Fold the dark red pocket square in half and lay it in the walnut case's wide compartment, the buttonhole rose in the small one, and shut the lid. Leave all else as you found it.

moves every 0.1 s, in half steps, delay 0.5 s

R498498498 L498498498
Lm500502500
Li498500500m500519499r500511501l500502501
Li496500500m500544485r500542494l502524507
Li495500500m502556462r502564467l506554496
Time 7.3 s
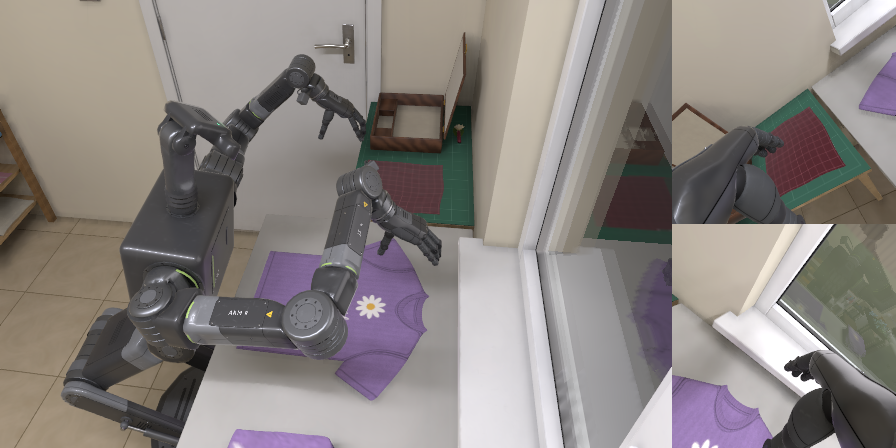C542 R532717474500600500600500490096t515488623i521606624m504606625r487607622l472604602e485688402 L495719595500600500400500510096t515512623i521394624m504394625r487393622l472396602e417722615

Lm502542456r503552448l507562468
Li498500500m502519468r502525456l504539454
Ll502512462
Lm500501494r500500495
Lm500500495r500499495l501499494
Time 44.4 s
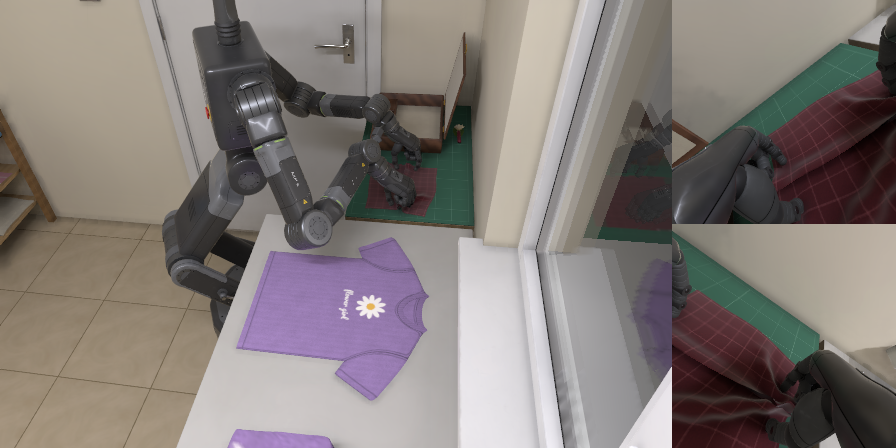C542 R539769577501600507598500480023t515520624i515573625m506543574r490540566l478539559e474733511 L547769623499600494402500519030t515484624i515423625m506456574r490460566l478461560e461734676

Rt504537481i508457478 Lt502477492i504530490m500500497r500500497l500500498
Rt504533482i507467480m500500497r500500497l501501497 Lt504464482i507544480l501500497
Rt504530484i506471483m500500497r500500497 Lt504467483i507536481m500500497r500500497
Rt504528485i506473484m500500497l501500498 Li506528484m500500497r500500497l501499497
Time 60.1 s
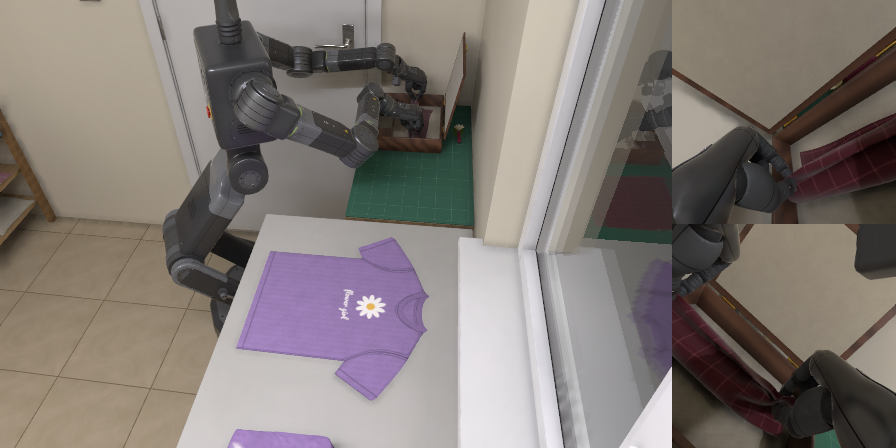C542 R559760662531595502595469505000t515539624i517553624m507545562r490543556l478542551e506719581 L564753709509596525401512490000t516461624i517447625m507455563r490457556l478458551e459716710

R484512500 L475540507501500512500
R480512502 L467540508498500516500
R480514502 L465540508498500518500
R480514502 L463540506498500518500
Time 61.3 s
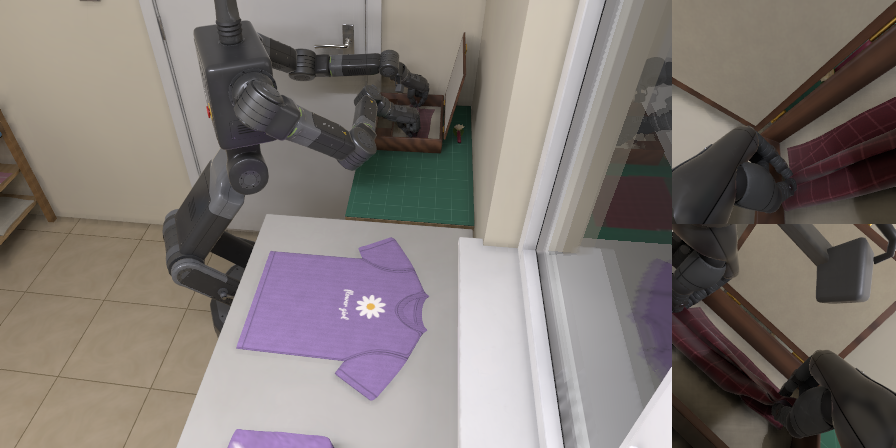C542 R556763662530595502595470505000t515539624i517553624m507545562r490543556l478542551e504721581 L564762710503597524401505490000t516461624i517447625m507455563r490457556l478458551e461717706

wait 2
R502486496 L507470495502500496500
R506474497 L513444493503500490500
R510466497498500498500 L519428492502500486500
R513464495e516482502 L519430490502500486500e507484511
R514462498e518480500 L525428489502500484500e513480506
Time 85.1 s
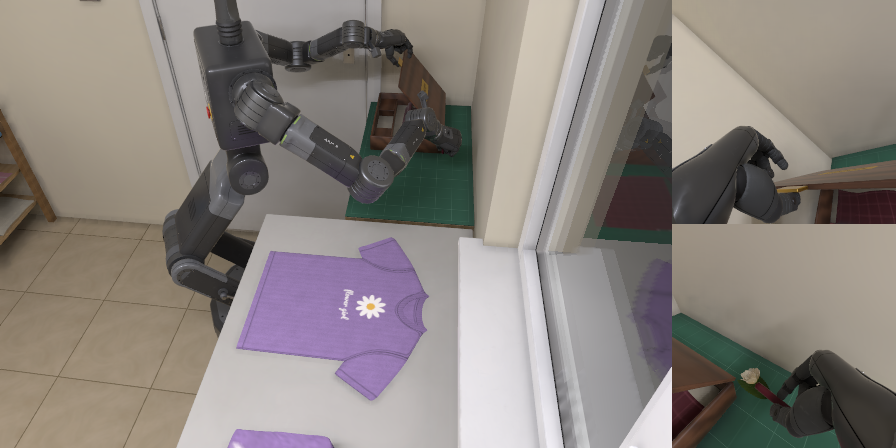C542 R574752624496589545600503502000t518537625i516559626m506544567r490541560l478541554e513712532 L549706689537588529417545468017t514475625i515431626m506456574r490460566l479461559e458712714

R443496596e501526601 L517488494t501499499
R458498608t502505498i501492497e502516611 L513490495500500500500
R466502607t501503499i500495498m500499502r500500501l501499501e498508610 L510494497
R470502609m500499503r500499502l501499502e491502612 L511494495t501500500
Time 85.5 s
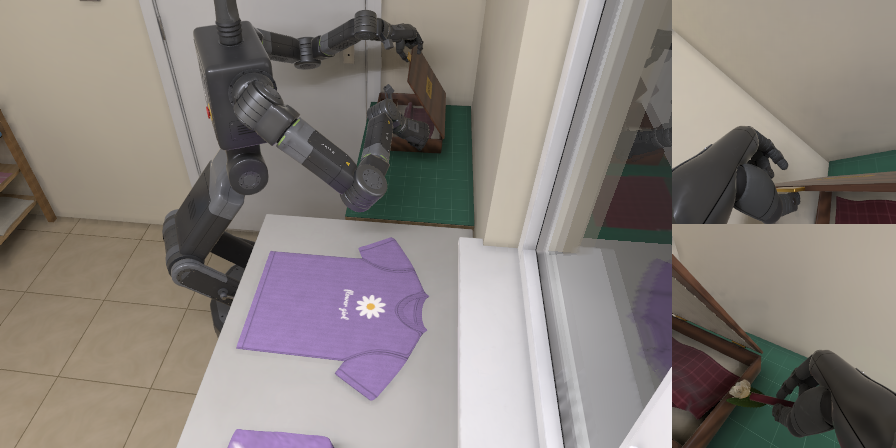C542 R551748629504589545600498494000t514539624i516559626m506545564r490542557l478542552e509717532 L556702687531591527414539467017t514475625i515431626m506456574r490460566l479461559e467707709

R474504606498502500500t501505499m500499503e487494611 L509494495
R481512598492502501500t501506498i501494498 L507496495
R488518591486500500500t501507498i501492498e490470606 L504496496
R495522576484500500500t501508497m500501499r500501499l500500499e498456592 Lt502499500
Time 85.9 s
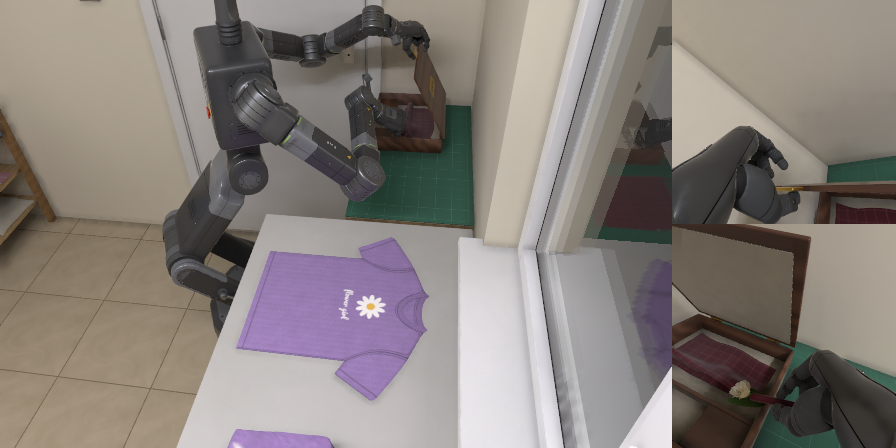C542 R538747648507589545600497491000t515539624i516559626m506545563r490543556l478542551e509722551 L561700686530592527413538467017t515475624i515431626m506456574r490460566l479461559e471704707

R502520555484500500500t501509497i501490497m500501498r500501498l500500498e500454574
R503510527490500501500e499470542
R501500508i502489496m500500498e500488516
Rt501507498i501491497l500501499
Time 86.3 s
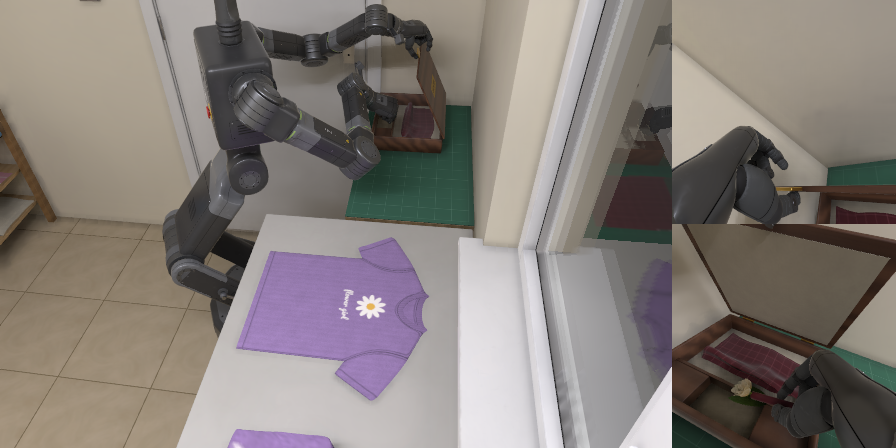C542 R533749671507590542600497491000t515538624i516559626m506544566r490542558l478541553e506722574 L563699686530592526413537467017t515476624i515431626m506456574r490460566l479461559e472703705

Rt501504499i501494498l501500500 Lt500499500
Rt501503499i501496499m500499502r500499501l501500501
Rt501504499m500499503r500499502l501499502
R498506498498500500500m500499503r500499503l500499503 Lt500499500
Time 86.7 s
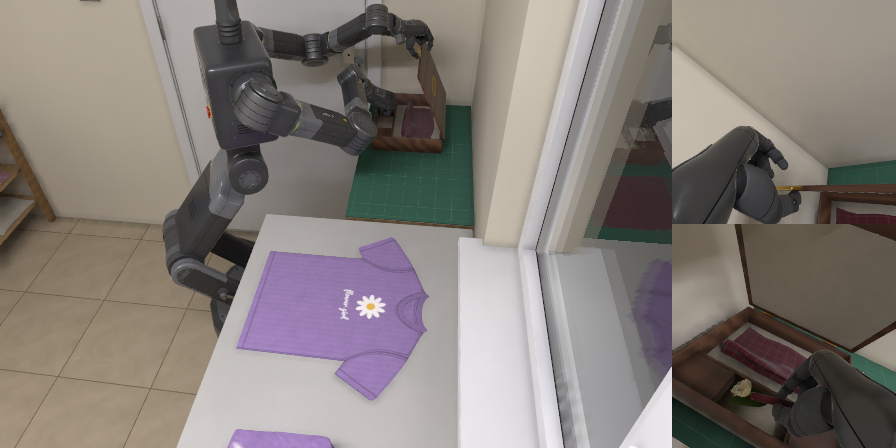C542 R533754683506595532600497491000t515539624i516559626m506545564r490543557l478541552e506714590 L563699686530592526413538467017t516476624i515431626m506456574r490460566l479461559e472703705

R498520496494500499500m500500502e505486509
R498528498492500501500e507480511 Lt499499500
R500524498494500501500m500500501e505486511
R500522498e501494506
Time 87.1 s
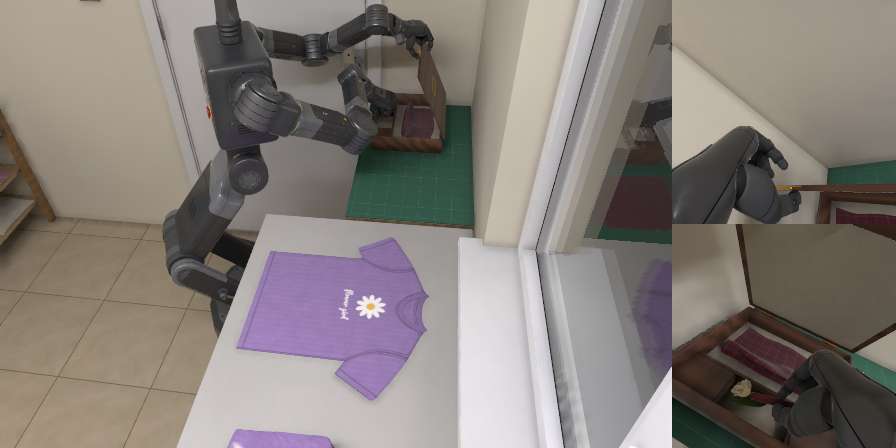C542 R533754683506594532600497491000t515538624i516558626m507545563r490543557l478541551e506713590 L563699686530592527413538467017t516476624i515431626m506456574r490460566l479461559e472703705

R500520496m500500501e502494502
R498512496e502494502
R498506496
hold
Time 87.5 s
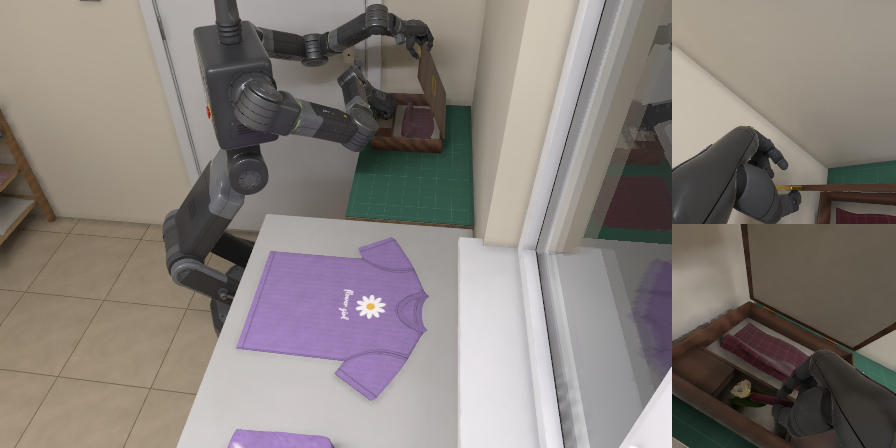C542 R533757683506596529600496491000t515538624i516559626m507544567r490542560l478540554e507711591 L563699686530592527413538467017t516476624i515431626m506456574r490460566l479461559e472703705

hold
hold
Rt500502499i500498499
Rt500501500i500499500
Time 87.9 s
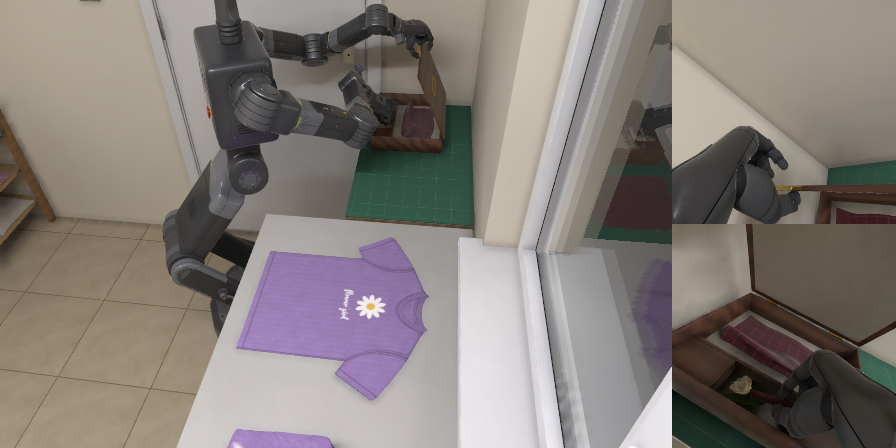C542 R533762683505596527600497491000t515538624i516559626m507544567r490542560l478540554e507710592 L563699686530592527413538467017t515476624i515431626m506456574r490460566l479461559e472703705

Rt500499500i500501500
Rt500498500i500502500 Lt501500500
Rt500497500i500502500
Rt500497500i499503500
Rt500496500i499503500
Rm500500502r500500502l500500502
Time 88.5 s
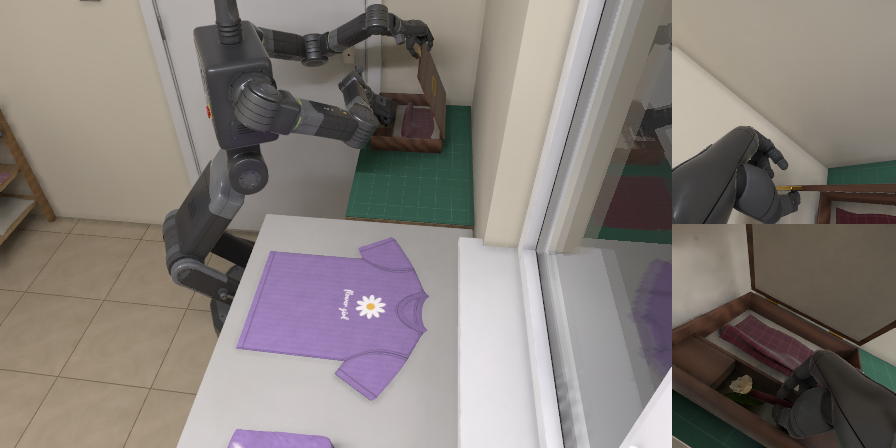C542 R533762683505596527600497491000t515537624i516560626m507544568r490542560l478540554e507710592 L563699686530592527413538467017t515475624i515431626m506456574r490460566l479461559e472703705

Rt500496500
Rm500500502
Rt500495501m500500502r500499501
Rr500499501l501499501
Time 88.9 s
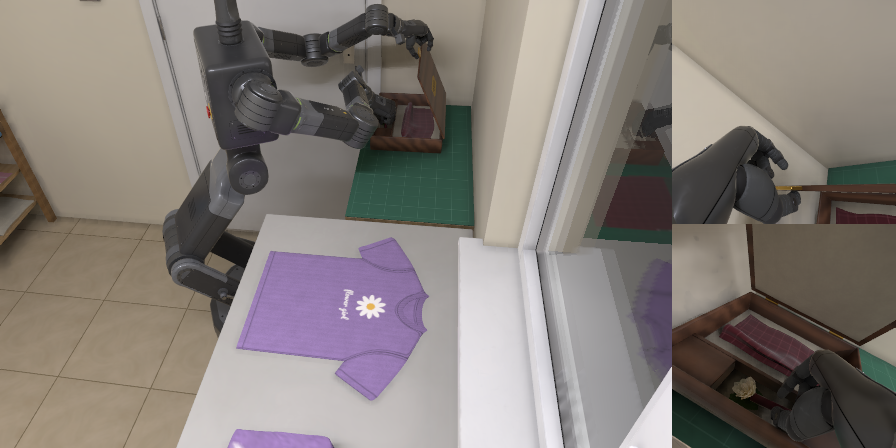C542 R533762683505596527600497491004t515534624i516562626m507544568r490542560l478540554e507710592 L563699686530592527413538467017t515476624i515431626m506456574r490460566l479461559e472703705

Rt500494501
hold
R496486498
R496466498t500494501i500500499
R495448489498498498500
R496442477498496498500t500499500m500500501r500500501e530470483
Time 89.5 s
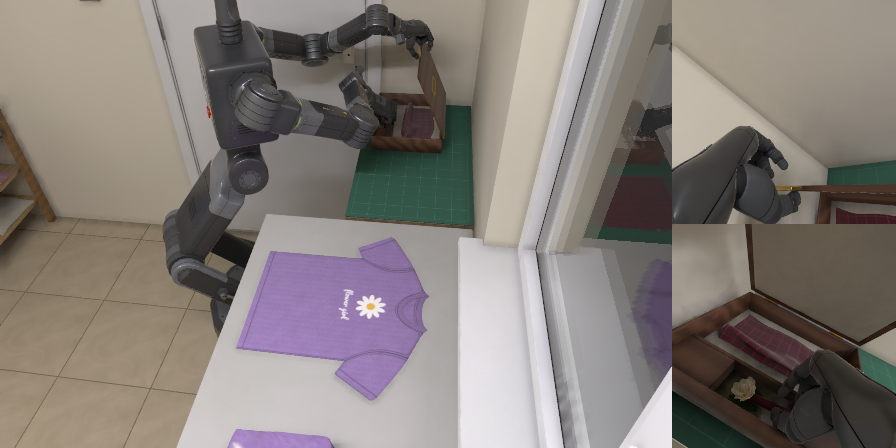C542 R534762683505596527600497491006t515533624i515564626m507544571r490541562l479540557e507710592 L563699686530592527413538467017t515476624i515431626m506456574r490460566l479461559e472703705

R497450455496494498500t500502500m500500502r500500502l500500501e539472460 L494498497t500500499
R498466425494488497500t500503500l500500502e540484432 L492498497
R497476405492484497500m499500502r500500502e538494410 L488500499
R495480397492482497500e535492401 L486500498t500499500
R497484397492482497500r500500501e530490399 L484504502
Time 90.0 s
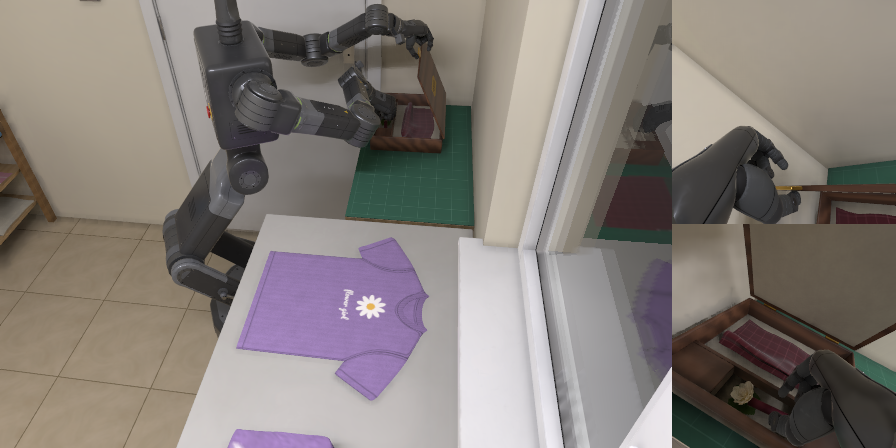C542 R533757682506596527600496492011t515528625i515563625m507544571r490541563l479539557e509708591 L563699686530592526413538467017t515476625i515431626m506456574r490460566l479461559e472703705

R501486400492482495500e524486398 L479506504500500498500t500499501
R505488398493482493500e516482393 L471510505500500496500
R507488398493482493500e508480392 L467512506501500494500
R509488400495482493500e502476390 L459516509503500492500
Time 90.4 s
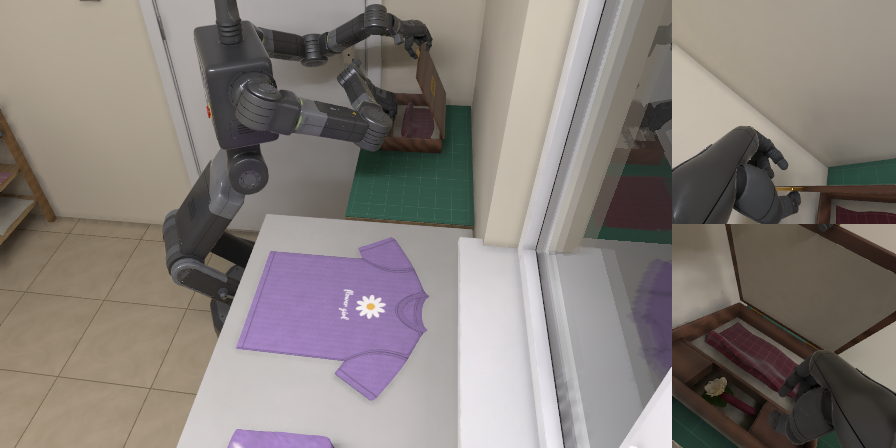C542 R533749669506597524600494500009t515530625i515564625m507544573r490541565l478539559e517704578 L562699686530592527413538467018t515476624i515431626m506456574r490460566l479461559e472704706

R511492401494484495500e494474389 L451528511505500491500
R514494411496486496500e487474400 L449532510505500491500
R512494433496488496500 L453528509503500490500
R507496458498492498500 L467520508503500492500
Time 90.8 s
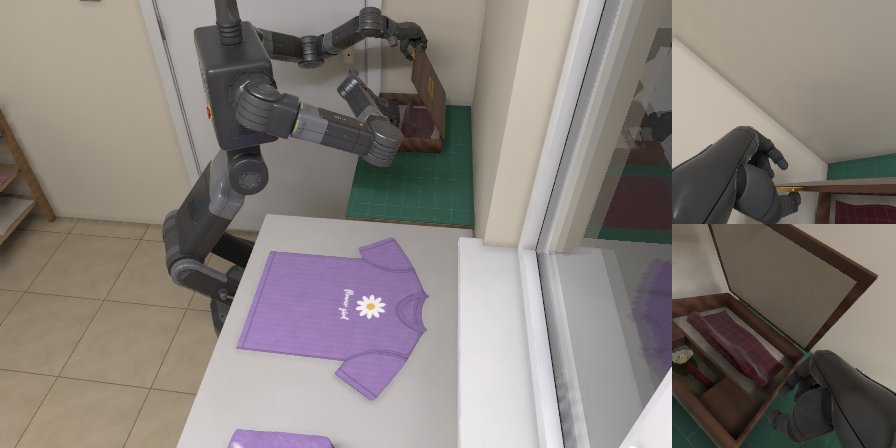C542 R533746647507598520599490513009t515530625i515564625m506544574r490541565l478539559e522702556 L558701687531591527414539467018t515476625i515431626m506456574r490460566l479461559e468706708

R502498482 L483510504
R498498496500498500500
Lt500498499
hold
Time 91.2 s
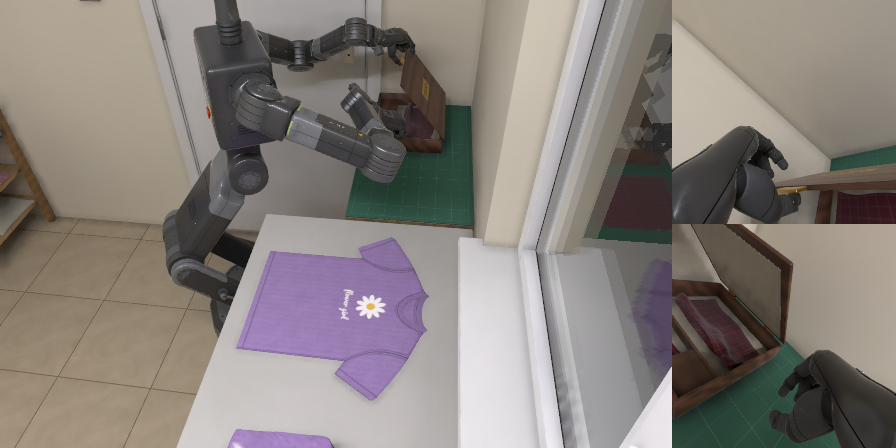C542 R536744627509598518596487525009t515530625i515564625m506544574r490541565l478539559e521696533 L548706689537588529417545468018t515476625i515431626m506456574r490460566l479461559e458712714

L488508501500500498500
L469530505503500494500
R498498500 L453554509505500489500t501499500
L445568508506500487500e417530521
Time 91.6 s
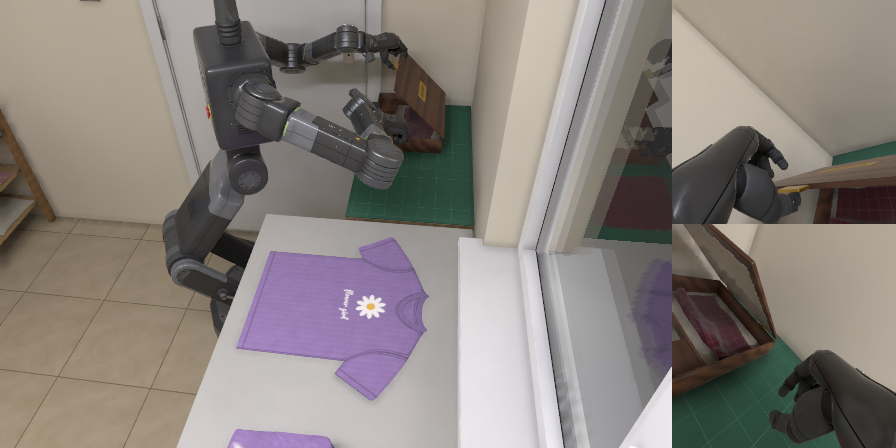C542 R537744621509598517595486529009t515530625i515564625m506544574r490541565l478539559e519695527 L544709690540586530418549469018t515476625i515431626m506456574r490460566l479461559e452715716

L447574506504500486500e416526517
L453580505504500486500e418526509
L459580503506500487500e426524500
L468576500505500489500e438522495
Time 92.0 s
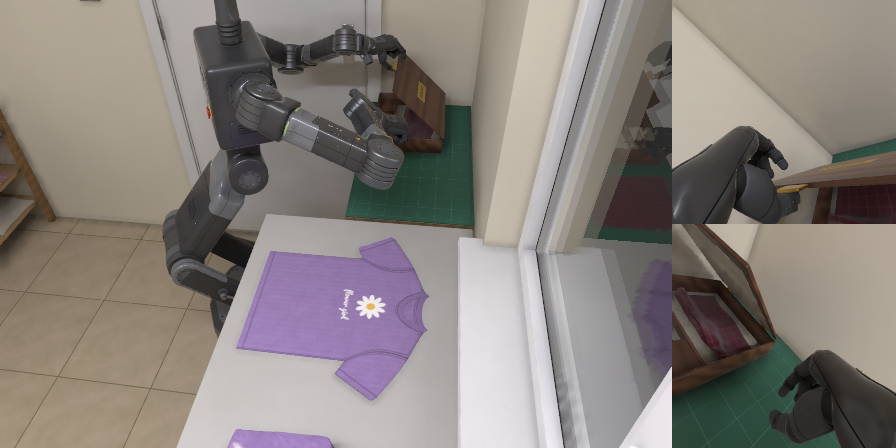C542 R537744621509598517595486529009t515530625i515564625m506544574r490541565l478539559e519695527 L542712691542586531419550469017t515475624i515431626m506456574r490460566l479461559e449717717

L474572499505500491500e451518490
L482566500503500490500e461516490
L488554501503500492500t500499500
L492544501503500494500
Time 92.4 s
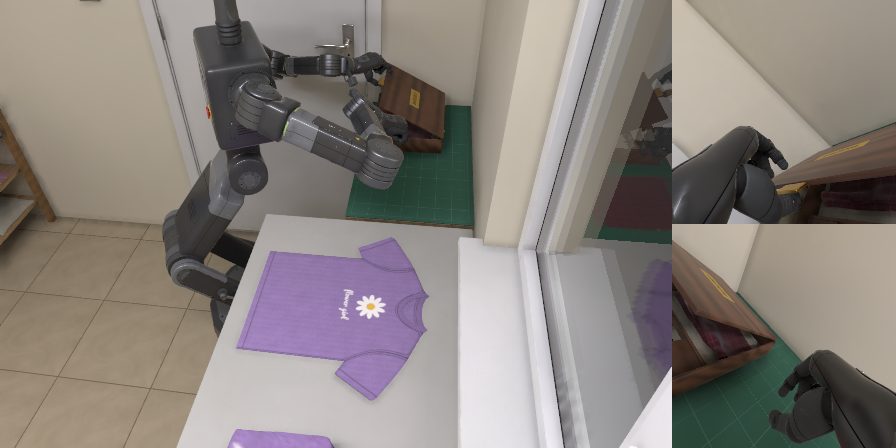C542 R537744621509598517595486529009t515530625i515564625m506544574r490541565l478539559e519695527 L532728692550580534425559471017t515475624i515431626m506456574r490460566l479461559e431723720

L494532499503500494500
L496522498t500499500
L498516498500500498500
L498514500500500498500
